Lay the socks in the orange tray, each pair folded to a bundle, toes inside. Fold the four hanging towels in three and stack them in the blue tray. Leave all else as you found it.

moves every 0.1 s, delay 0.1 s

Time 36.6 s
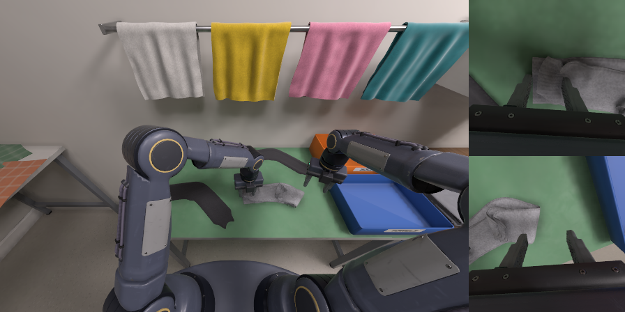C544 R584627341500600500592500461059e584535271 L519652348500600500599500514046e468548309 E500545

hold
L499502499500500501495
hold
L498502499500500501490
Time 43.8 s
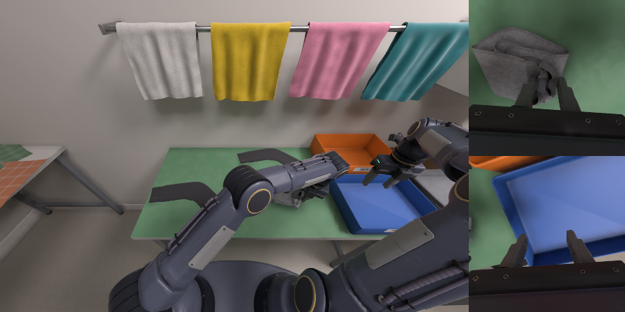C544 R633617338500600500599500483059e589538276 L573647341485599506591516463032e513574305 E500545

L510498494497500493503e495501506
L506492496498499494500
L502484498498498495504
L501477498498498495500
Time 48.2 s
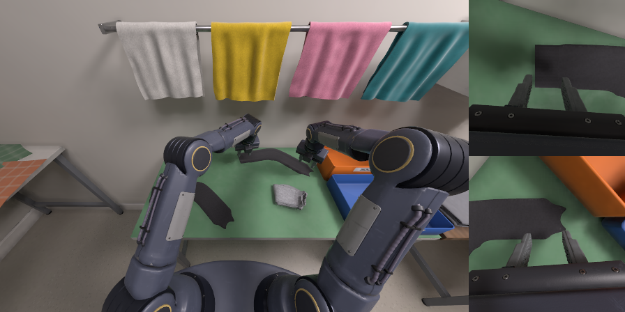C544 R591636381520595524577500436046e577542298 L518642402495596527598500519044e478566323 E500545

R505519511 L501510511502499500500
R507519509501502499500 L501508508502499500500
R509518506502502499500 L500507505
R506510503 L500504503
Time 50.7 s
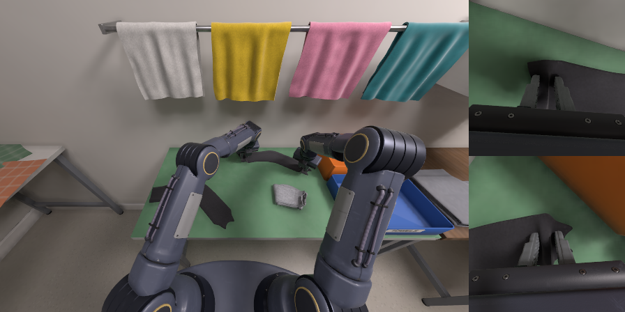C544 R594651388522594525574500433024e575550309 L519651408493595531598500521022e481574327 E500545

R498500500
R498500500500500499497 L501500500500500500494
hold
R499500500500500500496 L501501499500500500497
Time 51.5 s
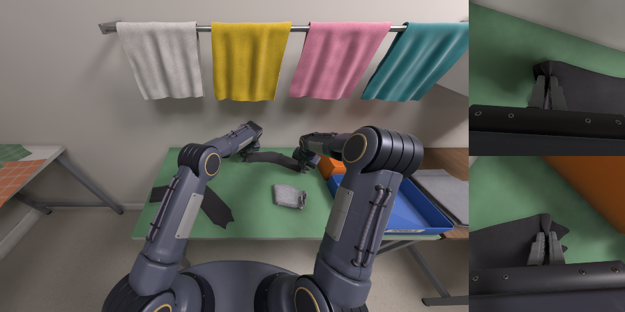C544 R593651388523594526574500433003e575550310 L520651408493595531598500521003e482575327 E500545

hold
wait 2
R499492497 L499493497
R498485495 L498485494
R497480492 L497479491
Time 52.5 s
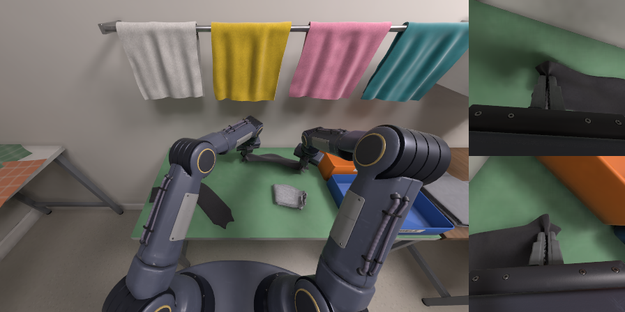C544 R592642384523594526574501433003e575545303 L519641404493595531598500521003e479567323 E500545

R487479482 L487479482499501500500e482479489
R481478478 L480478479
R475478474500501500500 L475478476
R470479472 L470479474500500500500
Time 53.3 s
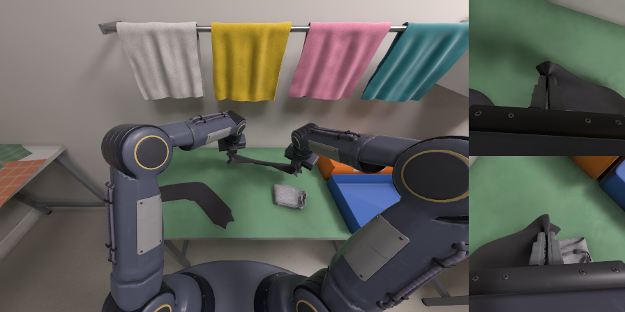C544 R572627365523594526574501433003e573535283 L499627386494595531598500519003e461546308 E500545

R462498478500501500500 L463498481
R458499479500501500500 L459499482
R455500479 L456500482500501500500
R452500480500501500500 L453500482
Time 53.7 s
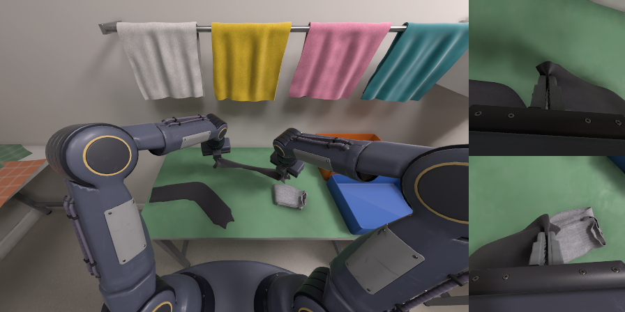C544 R556626356523594525573500431003e571533279 L483626378494595531598500519003e450541299 E500545

R450500480500501500500 L451500483
R449500481 L450499483499501501500
R449501481499501500500 L449499484
R449501482 L450500484500501500500
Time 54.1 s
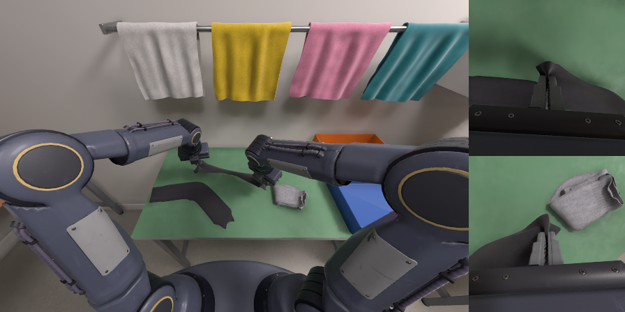C544 R535626348524594525572500430003e564532279 L463626371495595530599500517003e439537289 E500545

R450500483 L451501485
R452500483500501501500 L453500486
R454501483 L455500486500501501500
R459501484500501500500 L459500486
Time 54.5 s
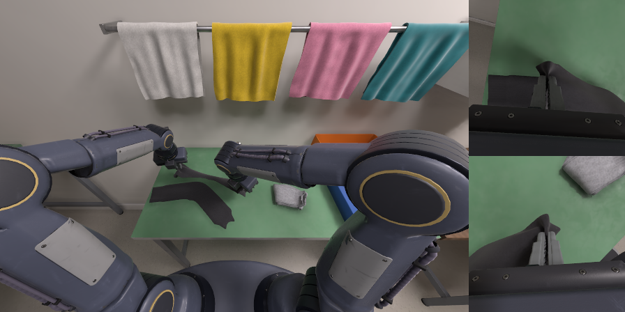C544 R515627341524594524571500429003e553532282 L443626365495595531599500516003e431536280 E500545

R464501485 L464500487
R471501487500501500500 L470501489
R476502487 L475502490500501500500
R482508489 L481507490
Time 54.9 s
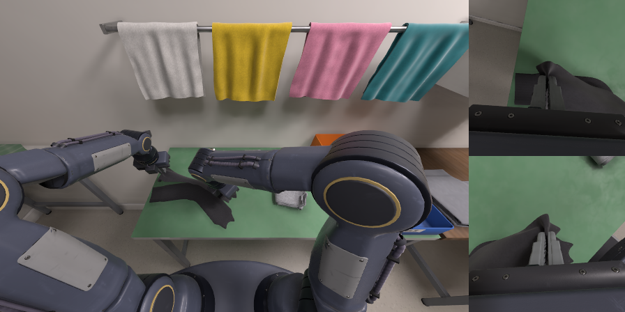C544 R501627336525594524570500428003e543534283 L428627361495595531599500515003e428535273 E500545

R485515489 L484514491
R489523491 L488523492
R492526492 L491526493
R497519495 L495518495
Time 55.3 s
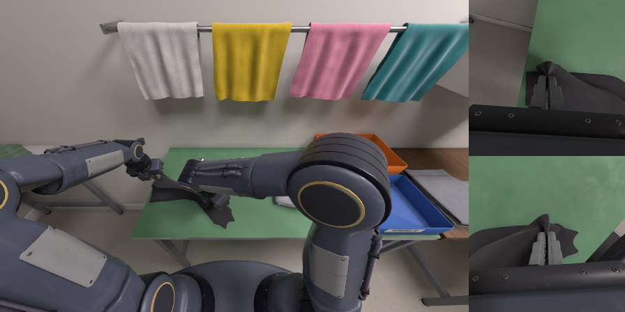C544 R494635332525594524570500428003e537535284 L422635357496595530599500515003e427536273 E500545

hold
hold
hold
hold
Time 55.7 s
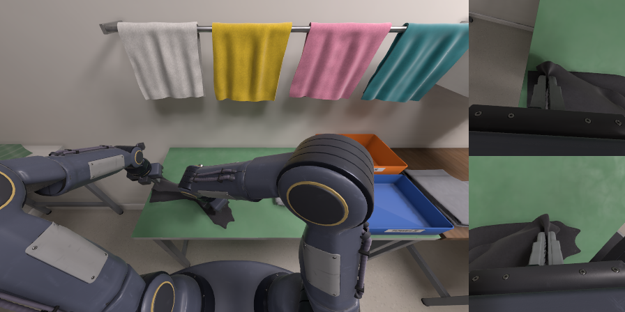C544 R494638331525594524570500428003e534537284 L421638357496595531599500515003e426536275 E500545

hold
L502499499
R502499499
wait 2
L501499500
hold
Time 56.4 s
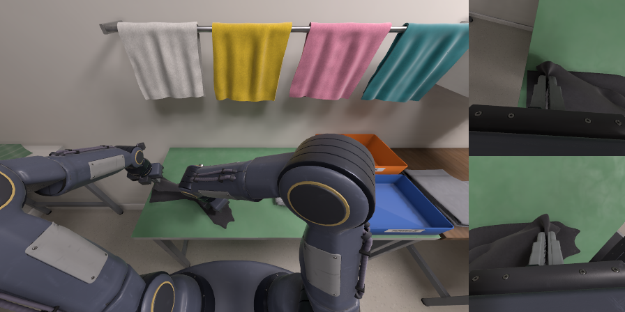C544 R494638331525594524570500428003e534536284 L421638356496595531599500515003e426536275 E500545

R502503498 L502502498
R502509496 L502507495
R502513494 L503512493
R501514493 L503514493
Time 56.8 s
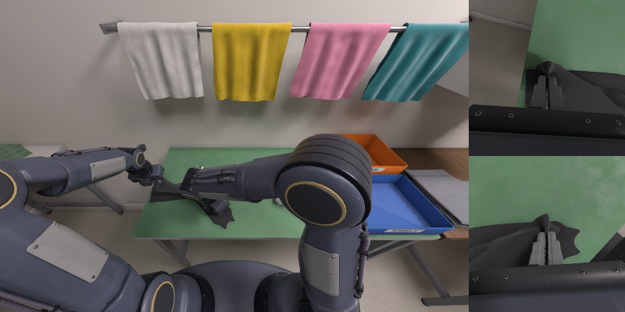C544 R494640330525594524570499428003e533537285 L422640356496595531599500515003e426536275 E500545

R501514492 L503514493
R502514492 L503514493
R502514493 L503514492
R502514493e495504504 L503514493
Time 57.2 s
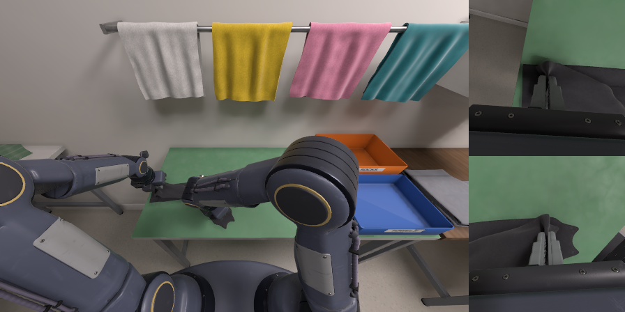C544 R495646327525594524570500428003e530538285 L423646353496595531599500515003e426537277 E500545

R501511494 L503510494
L502504497
hold
hold
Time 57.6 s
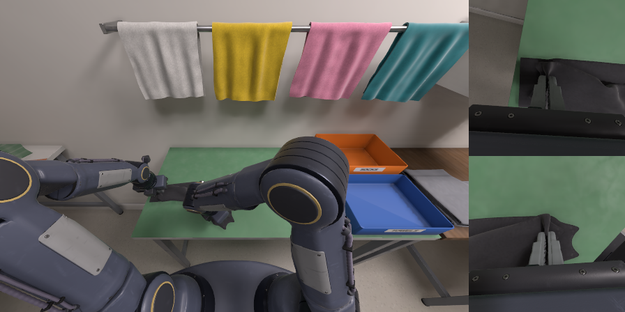C544 R495650326525594524570500428003e529539286 L423650351496595531599500515003e426537279 E500545

R501500499500500500510 L501501499500500500510
R501501499500500500512 L501502499500500500512
L500502499
R502501498500500500517 L499500499500500500518
R502500498 L499499499
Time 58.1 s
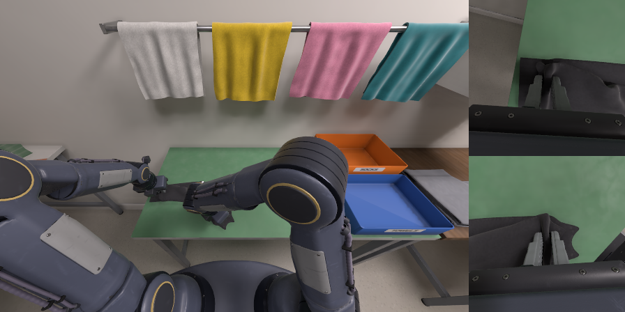C544 R495650325525594524570500428019e528539286 L423651351496595531599500515020e426538280 E500545

R502499498500500501505 L499499499500500501505
R502500498
R501500498500500500506 L500499499500500500506
R501500498 L499499498
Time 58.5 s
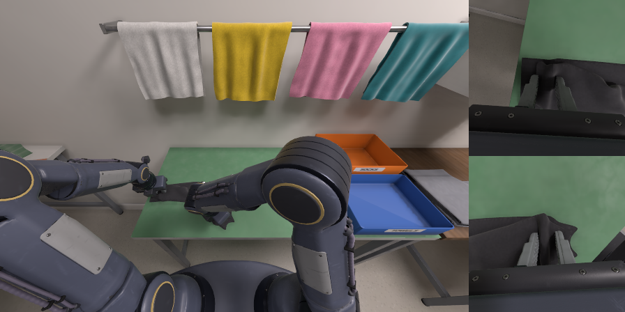C544 R496651325524594524570500428030e529539286 L423650351495595530599500515031e426538280 E500545

R501499498500500500505 L499499498500500500505
R502500498 L500500499
R502500498500500500505 L499500499500500500506
R502500498 L499499499
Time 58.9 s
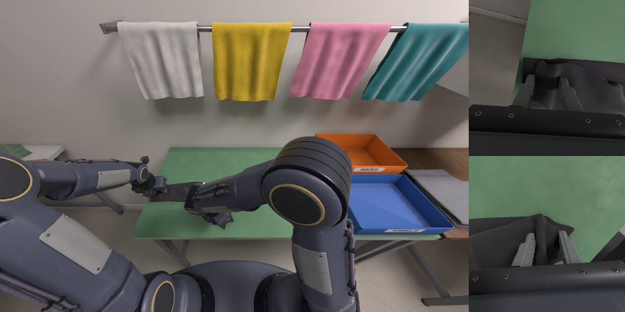C544 R496651324525594524570500428041e529538285 L422650351495595530599500515042e426538279 E500545

R502499497501500500505 L499499499501500500505
hold
R501500498 L499499498
R501500499
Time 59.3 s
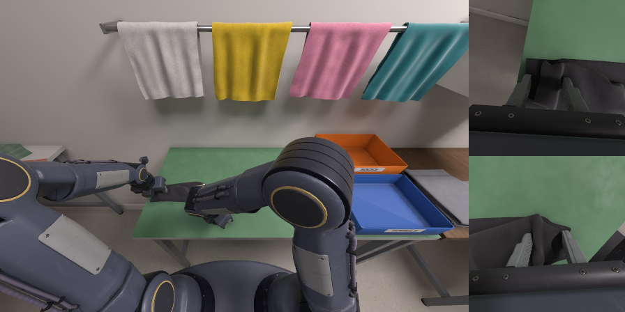C544 R496650324525594524570500429046e529538285 L421650351496595531599500515048e425538279 E500545

hold
R502499498
R502499498499500501500 L500498499499500500500
R502494498496500503500 L500492499497500500500
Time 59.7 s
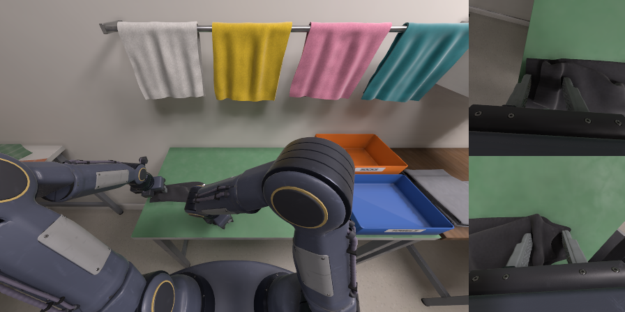C544 R496650323525594524570500428046e529538284 L421650351496595531599500515048e425538279 E500545

R502489498494500506503 L500486499495500500500
R502486497493500508500 L500482498494500499500
R502485496492500509504 L499481497494500499500
R502485497492500508500 L499481498494500499500
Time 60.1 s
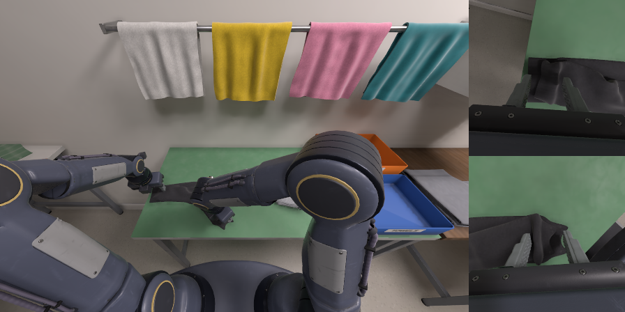C544 R497646323516597516570500429050e537536286 L420645350497597524599500515048e425537277 E500545

R502486497493500508500 L500483498494500499500
R501491498 L500489498496500500500
R501496499498500502500
hold
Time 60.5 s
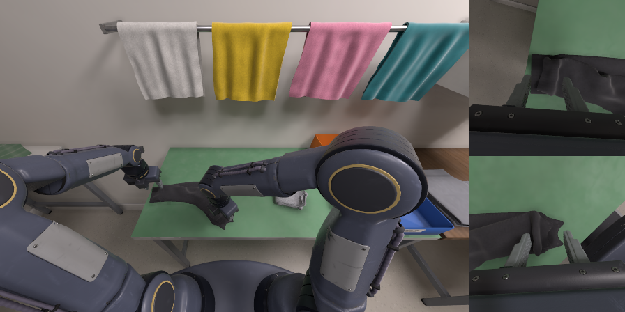C544 R497642322507599508570501429050e546535287 L420639350497598517599500515048e425537275 E500545

hold
R494508496496500504508
R489515493493500508500
R491518495494500506500
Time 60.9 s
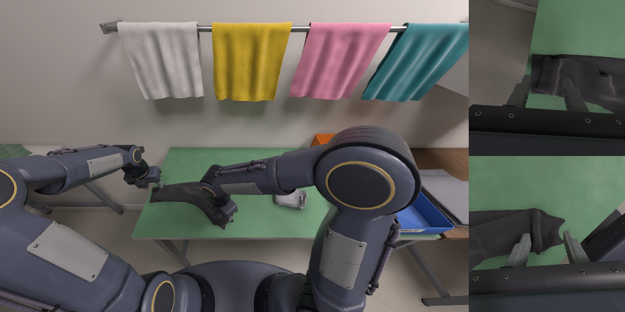C544 R495644321504600504570500429050e546535288 L420639350497598517599500515048e426537275 E500545

R497516497
R500515499
R501513499
R501509499
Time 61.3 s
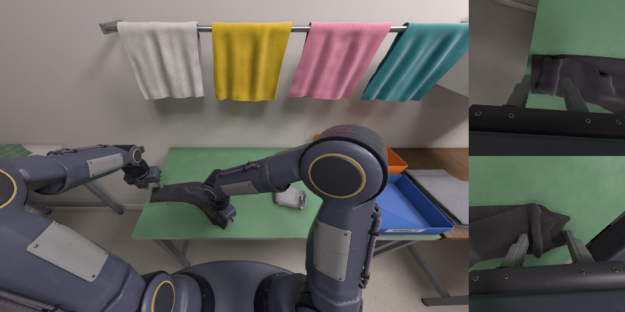C544 R494651320501600500570500429058e544538293 L420640350497598517599500515048e426537275 E500545

hold
R502502499500500500492
hold
hold
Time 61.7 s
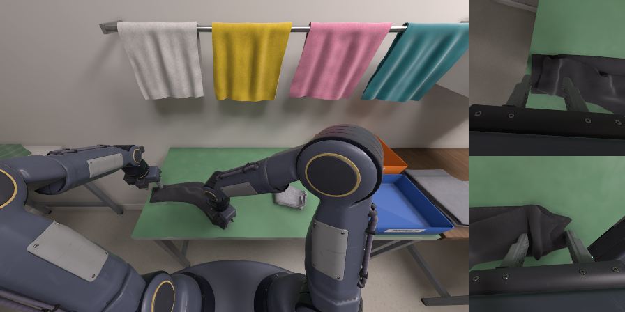C544 R494652320500600501570501429058e543538293 L420640350497598517599500515048e426537275 E500545

R501502499
R501502499499501499494
R501502500
R501502500499500500494
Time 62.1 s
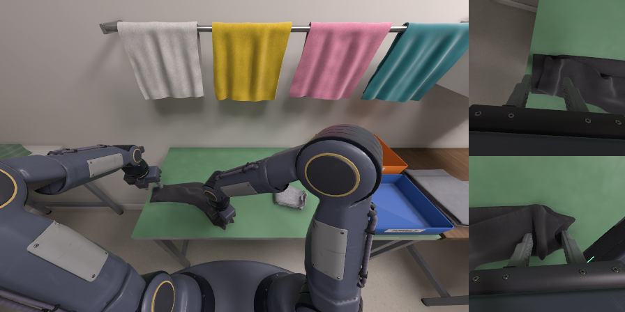C544 R493652321500600501569501428044e543538293 L420640350497598517599500515048e426537275 E500545

R500502501
R500502501499500499490
R499502501500500499490
R499502501500500499495
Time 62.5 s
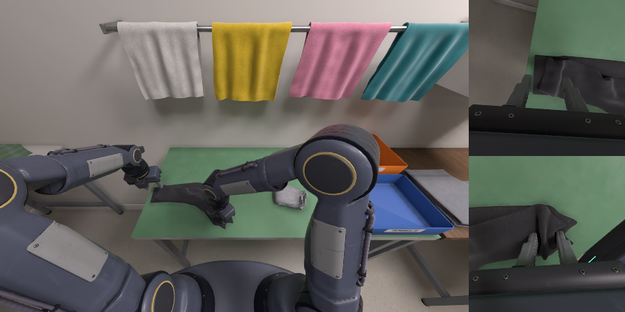C544 R493652322500600500570500428028e543538294 L420640350497598517599500515048e426537275 E500545

R499502501
R499502501499500500494
R499502502
R499502502500500499493
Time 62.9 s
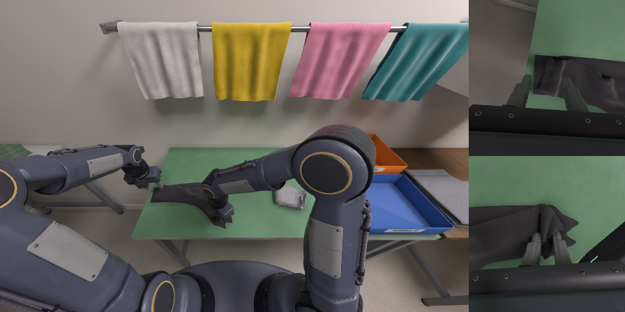C544 R492652322499600500570500428017e542539295 L420640350497598517599500515048e426537275 E500545

R498502502
R499502501500500499497
R499502501
R499502501
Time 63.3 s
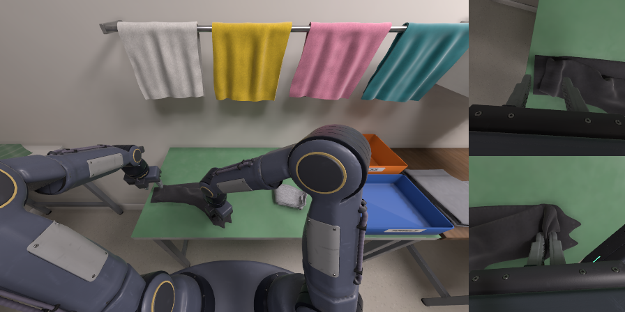C544 R491652323500600500570500428007e541539295 L420640350497598517599500515048e426537275 E500545

R498502503500500500495
R497502503
R498502502
hold
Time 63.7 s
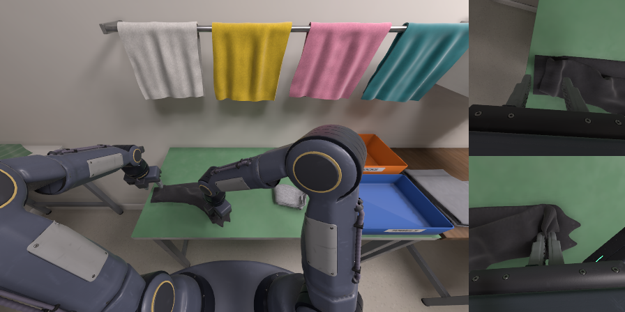C544 R490652325500600500569500428004e540540296 L420640350497598517599500515048e426537275 E500545

hold
hold
R500495500499499500500 L492496500499500500500
R499488501498498499500 L484493500497500499500
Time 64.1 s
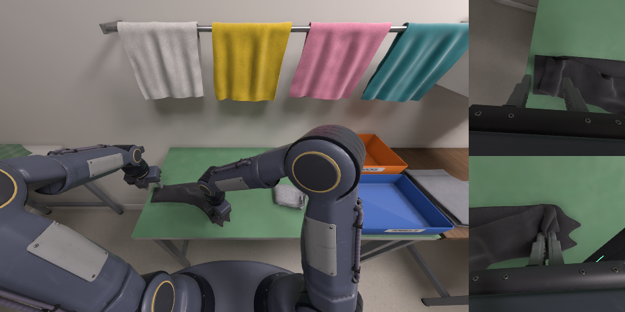C544 R490651325500600500570500428004e540540296 L420639350497598517599500515048e426537275 E500545

R498484501498497498500 L481492499497500499500
R497483502499497498500 L482493499497500500500
R497485502499498498500 L483494499497500500500
R496486504498498498500 L485494499497500500500
